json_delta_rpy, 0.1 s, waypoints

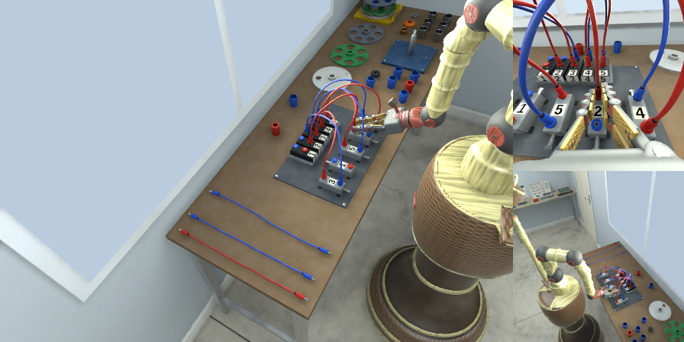R 430 -268 927, 86 -15 -49, -18 -98 0, 12. Base. Camera 379 822 2012, 27 -57 -78, -95 -30 -11

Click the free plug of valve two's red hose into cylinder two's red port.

{"arm": {"position": {"x": 0.0, "y": 0.0, "z": -2.0}, "rotation": {"roll": 0.1, "pitch": 0.5, "yaw": 0.0}, "grip": 0.18}, "base": {"forward": 0.1, "left": 0.6, "turn_left": 0.0}}
